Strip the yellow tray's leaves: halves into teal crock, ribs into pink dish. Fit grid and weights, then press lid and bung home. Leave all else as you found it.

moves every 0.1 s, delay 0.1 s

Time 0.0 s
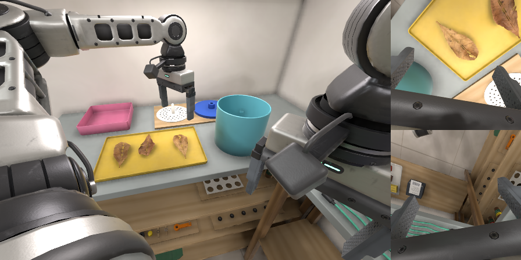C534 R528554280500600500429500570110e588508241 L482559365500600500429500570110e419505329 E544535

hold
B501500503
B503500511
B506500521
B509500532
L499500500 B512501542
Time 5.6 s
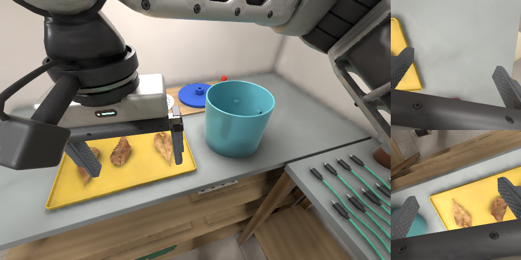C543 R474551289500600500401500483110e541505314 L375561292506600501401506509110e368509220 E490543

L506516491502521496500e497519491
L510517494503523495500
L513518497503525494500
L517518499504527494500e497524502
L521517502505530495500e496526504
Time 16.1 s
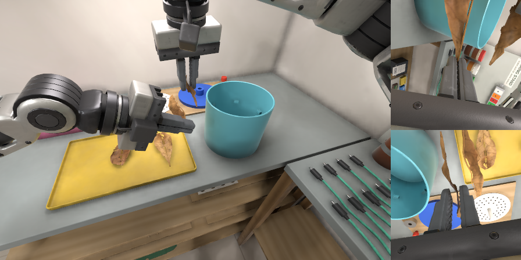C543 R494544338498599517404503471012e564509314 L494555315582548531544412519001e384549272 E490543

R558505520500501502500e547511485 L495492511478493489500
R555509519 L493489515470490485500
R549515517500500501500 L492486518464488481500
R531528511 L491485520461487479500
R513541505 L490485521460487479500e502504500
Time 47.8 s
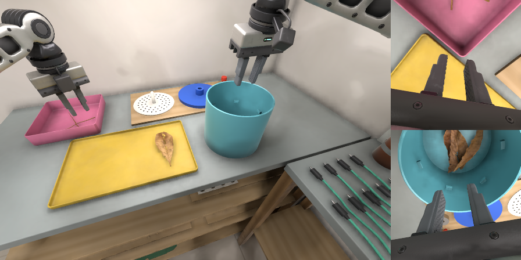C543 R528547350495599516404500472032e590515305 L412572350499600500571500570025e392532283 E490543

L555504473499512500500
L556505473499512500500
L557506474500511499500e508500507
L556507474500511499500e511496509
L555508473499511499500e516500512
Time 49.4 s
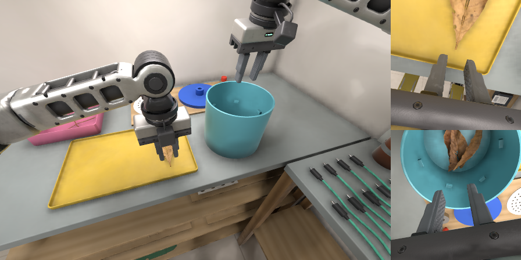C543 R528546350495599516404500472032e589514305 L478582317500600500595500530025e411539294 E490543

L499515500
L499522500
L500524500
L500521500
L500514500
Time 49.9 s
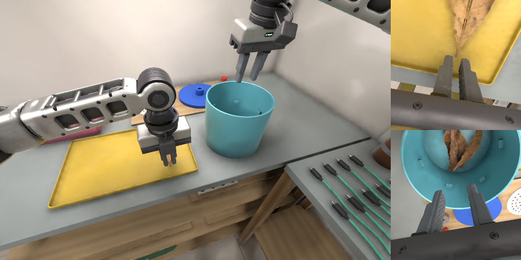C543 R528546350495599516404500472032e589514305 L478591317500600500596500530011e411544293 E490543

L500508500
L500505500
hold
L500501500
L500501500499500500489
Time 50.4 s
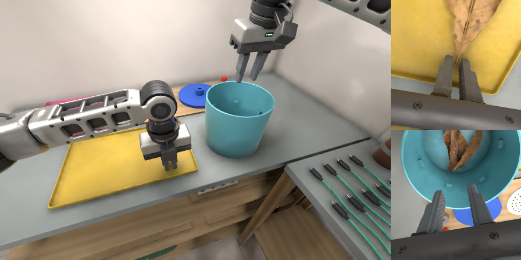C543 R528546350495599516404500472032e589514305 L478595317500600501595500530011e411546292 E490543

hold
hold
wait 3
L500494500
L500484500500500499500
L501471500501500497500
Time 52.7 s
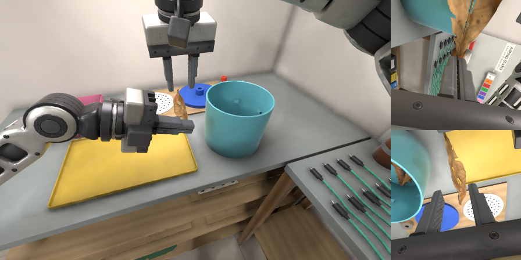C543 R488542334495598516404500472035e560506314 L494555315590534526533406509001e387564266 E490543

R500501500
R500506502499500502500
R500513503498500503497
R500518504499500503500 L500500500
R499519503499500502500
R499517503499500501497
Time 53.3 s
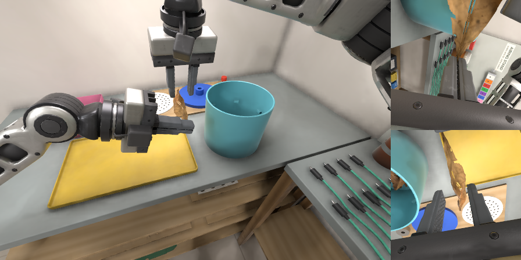C543 R488548335491598515404496472032e562510315 L494555315590534526533406509001e387564266 E490543

R499513502
R499508501500500500497
hold
R500500500500500500497
hold
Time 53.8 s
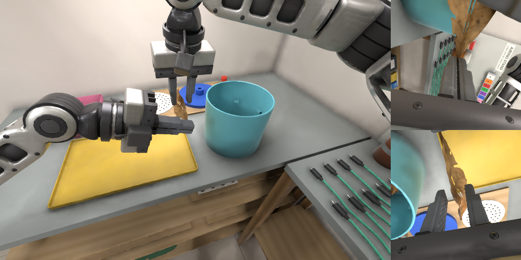C543 R487553336491599514404495472023e562513316 L494555315590534526533406509001e387564266 E490543

R500500500500500500497
hold
R500500500500500500497
hold
R500500500500500500497
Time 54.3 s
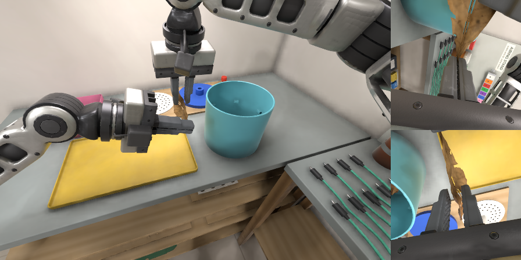C543 R487553336490599514404495472017e562513316 L494555315590534526533406509001e387564266 E490543

hold
R500500500500500500497
hold
R500500500500500500497
hold
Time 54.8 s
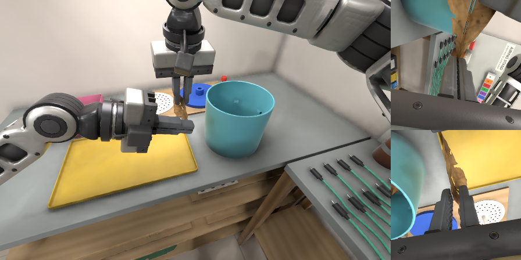C543 R487553336491599514404495472008e562513316 L494555315590534526533406509001e387564266 E490543

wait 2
R498499499
R496499499
R494498498
R493497498
R494498498
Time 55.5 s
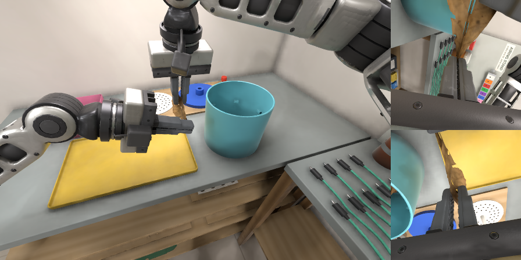C543 R486553335491599514404495472008e561513316 L494555315590534526533406509001e387564266 E490543

R496498499
R498499499
hold
R500500500
hold
R500499500
R500492500
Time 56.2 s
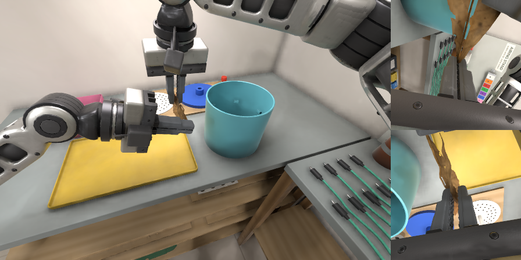C543 R484552335490599514404495472008e559512316 L494555315590534526533406509001e387564266 E490543

R502484501
R514481505501500499500
R529482510 L500500500499500500500
R544491515e535498492 L500499502496499499500
R554500518501500499500 L499497504492497497500
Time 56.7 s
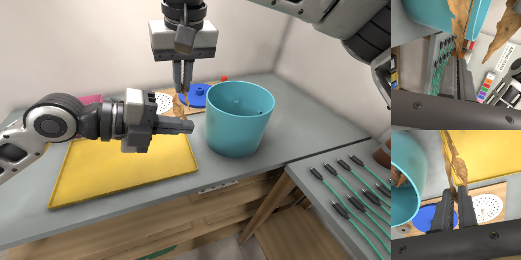C543 R490544337491598515404496472008e563510315 L494555315590534526533406510001e387564266 E490543

R558504519501500498500 L497494507484495493500
R558506519500500497500 L494491511477492490500
R554510519500500498500 L492489515469489487500
R548516516501500498500 L491486518462487484500
R530530510e523514489 L491485520459486483500e500494504
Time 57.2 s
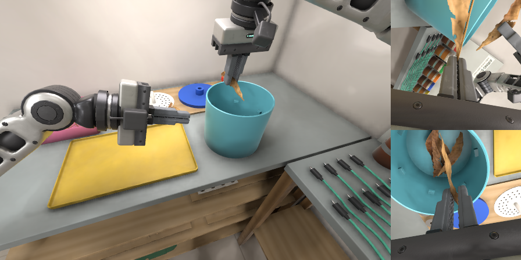C543 R520546346494599516404498472008e585514307 L491551320592530526516413546001e388564267 E490543

R512542505e514516494 L490484521458486482500e499492505
R503547501e507518498 L489486522457485482500
R501545500e506517498 L490488522456485483500
R500535500 L491492522456486483500
R499523500500500500524 L492499522456487483500
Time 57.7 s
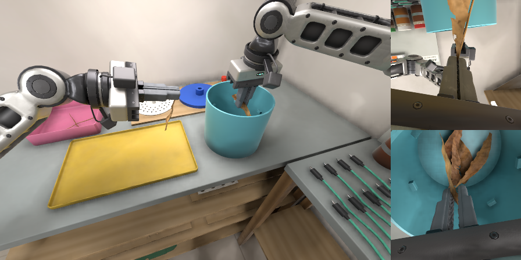C543 R529567349495599517404500472008e593523304 L486543331593523530476474594001e387560270 E490543

R499511500 L494506523455487484500
L496511523455488485500
L496513523455489485500e505494509
L496515523455489486500e505493509
L496515522455489486500e507495510
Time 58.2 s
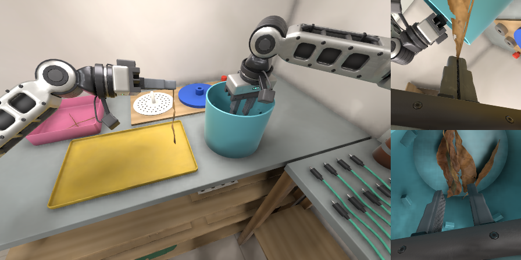C543 R529574349495599517404500472032e593526304 L483547344592523532461559570001e390558273 E490543

L497515521457490486500e508496510
L497513518464491488500
R500500500 L498510514472493491500
L498507509480495494500
L499504506488497496500
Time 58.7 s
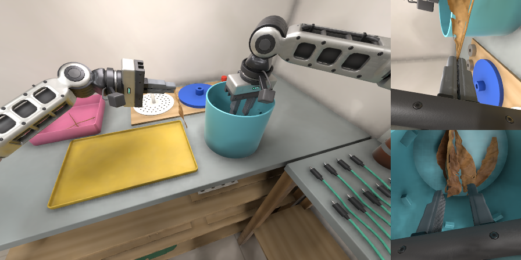C543 R529574349495599517404500472032e593526304 L482554355592525530472596504001e394556278 E490543

hold
L500501501499500500500
L500500500
hold
R500499500
R500492500
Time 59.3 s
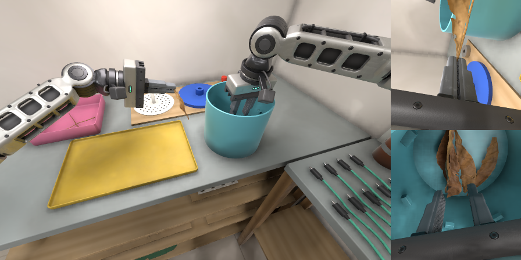C543 R529574349495599517404500472032e593526304 L482555356592526530475597493001e395556279 E490543

R500482500
R500467500
R499455500
R494447498
R485449494
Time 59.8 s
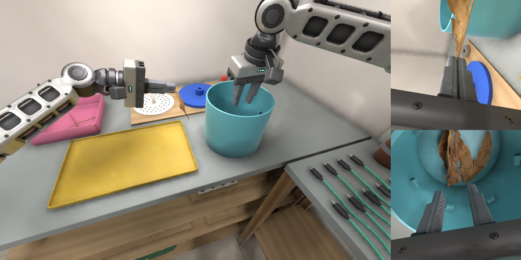C543 R529560349495598517404500472032e592521304 L481555356592526530475597493001e394556279 E490543

R468466487500501499500e474478511
R453484482e466481514
R446493480500501499500
R445495479500501499500
R447496479500501499500
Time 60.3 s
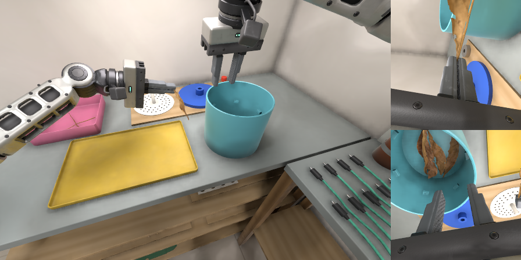C543 R510544342497599517404501473032e577511311 L482555356592526530475597493001e395556279 E490543

R452497481500501499500
R465497486
R479498492
R491499497
R497500499500500500500
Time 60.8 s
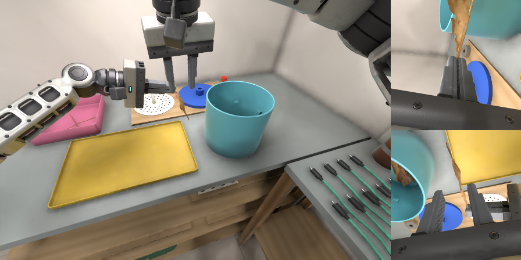C543 R488543334499599517403503475032e558507315 L482555356592526530475597493001e395556279 E490543

hold
hold
R501507502
R500513503501500501497e504504501
R500517504e504505501
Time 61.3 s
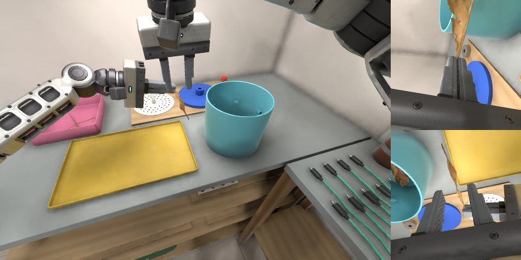C543 R487544334499599517403503475032e557507315 L481555356592526530475597493001e395556279 E490543

R500518503500500500497
R500518503
R500514503500500500497
R500507501
hold
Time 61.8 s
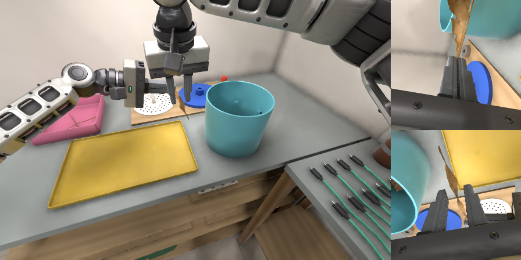C543 R487552335498598517403503475023e558511316 L481555356592526530475597493001e395556279 E490543

hold
R500500500500500500497
R500500500500500500496
R500500500500500500497
hold
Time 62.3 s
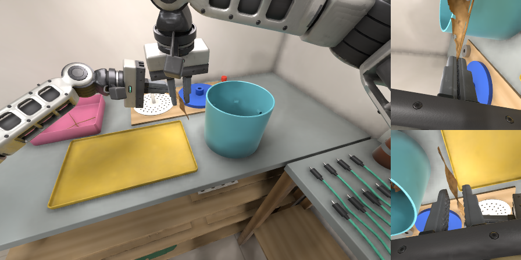C543 R487553335498598517403503475019e558511316 L481555356592526530475597493001e394556279 E490543

R500500500500500500497
hold
R500500500500500500497
hold
R500500500500500500497
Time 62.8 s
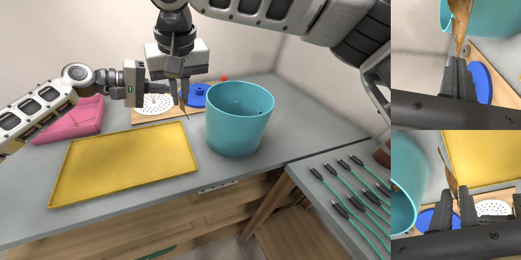C543 R487553335498598517403503475011e558511316 L481555356592526530475597493001e395556279 E490543

hold
hold
R498499500
R496499499
R493498498
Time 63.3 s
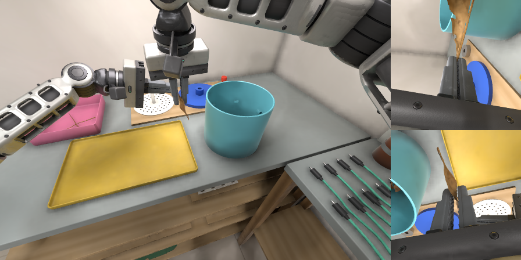C543 R486553335499598517403503475008e558511316 L481555356592526530475597493001e394556279 E490543

R492498498
R493498498
R496499499
hold
R499500500
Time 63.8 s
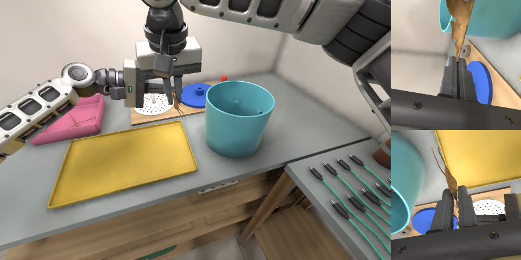C543 R483552335498598517403503475008e555511316 L482555356592526530475597493001e395556279 E490543

hold
hold
R500492500
R502484501 L499500500
R513480503 L495501501501502503500
R527482507500500501500 L488503502503505507500
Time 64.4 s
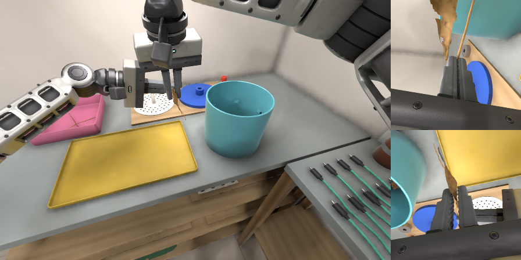C543 R484548335498598517403503474008e554509316 L481555356592526529475597493001e395556279 E490543

R543490511500499501500 L477506504506510514500
R554499514500499501500e549506491 L465509506509516521500
R558504515499499501500e551508487 L453512508513521528500
R557506514 L443515510515525533500
R552511513500499500500 L436516511516527536500
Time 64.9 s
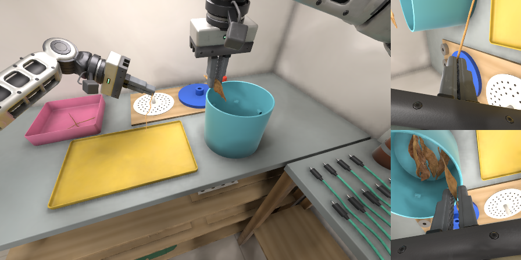C543 R510545341496598517404500473008e576510311 L462560360582555512443580521001e396546284 E490543

R545518512500499500500 L433515512516528537500
R528531508 L432514514516528538500
R511542503500500500500 L431513516517528538500
R502546500 L431513517517528538500e510477505
R500543500 L433512517516527536500
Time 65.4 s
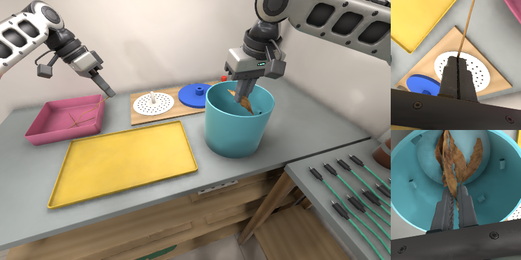C543 R526561345495598517404500472008e592520304 L426568367533594505434519572001e408528293 E490543

R500534500e503511499 L441512516514523532500
R500522500500500500524e502505499 L453517515512519526500
R500510500 L470528511508512516500
L484537508504506508500
R499500500 L493538506
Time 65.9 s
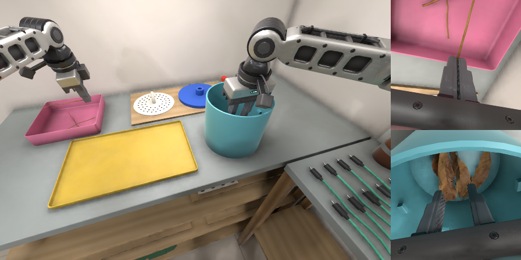C543 R526574345495598517404500472032e593526304 L402578375493597521463478590001e404527291 E490543

L498532504501501501500
L500523502
R500500500 L500516500500500500521
L500508500
hold
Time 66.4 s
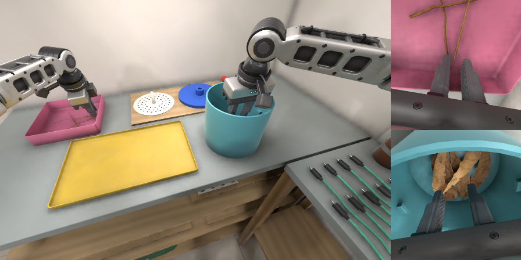C543 R526574345495598517404500472032e593526304 L400592376492597522465476591022e405535292 E490543

L500500500
hold
hold
hold
R500493500 L501492499
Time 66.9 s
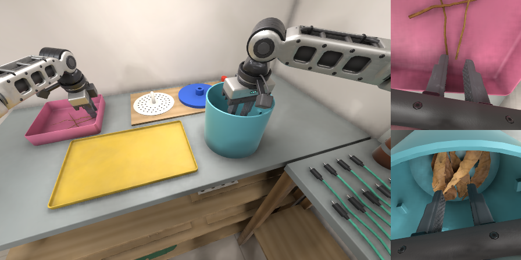C543 R526574345495598517404500472032e593526304 L400592376492597522465476591022e406535292 E490543

R500484500 L501482498
R500470500 L501468497
R500459500 L502459494
R500455500 L504457483e478478486
R500457500 L506461470
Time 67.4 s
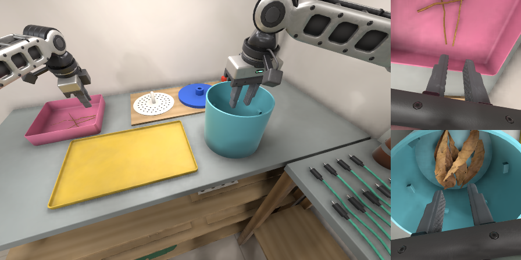C543 R526559345495598517404500472032e592521304 L401577374492597523465476590022e402530290 E490543

R500466500 L507471458
R500478500e496487500 L509480451500500500500
R500489500 L510484446
L511484443
L511484441
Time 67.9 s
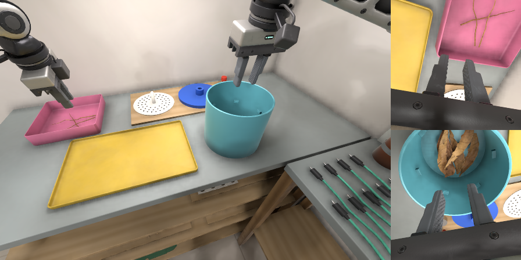C543 R526546345495598517404500472032e590514305 L405563349491597523465475590022e383523273 E490543

L511484441e478495463
R500500500 L510485443e482494465
L510486446
L508489457
L506493471
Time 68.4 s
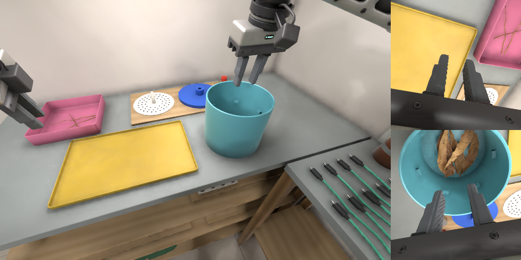C543 R526546345495598517404500472032e590514305 L411555319491597524465475590022e371521254 E490543

L503496484
hold
hold
hold
R500497500e500497500 L500498500e500496500
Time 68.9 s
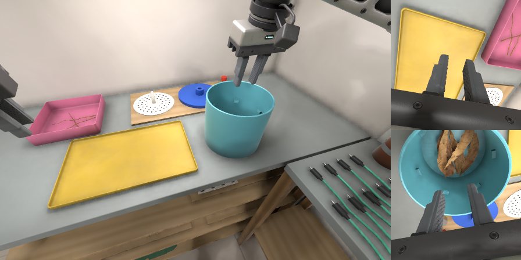C543 R526546345495598517404500472032e590514304 L411553313491597523465476590022e369521250 E490543

R500490500e500490500 L500490500e500489500
R500482500e500482500 L500482500e500482500
R500478500e500478500 L501478500e500478501
R500479500e500478500 L500479500e500478500
R500484500e500483500 L500484500e500483500
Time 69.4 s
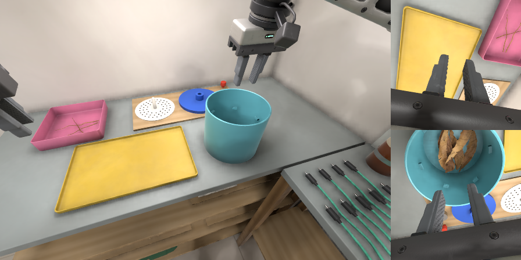C543 R526546345495598517404500472032e590515305 L412553313491597523465476590022e369522250 E490543

Le500492500
R500499500 L500499500
hold
hold
hold
hold
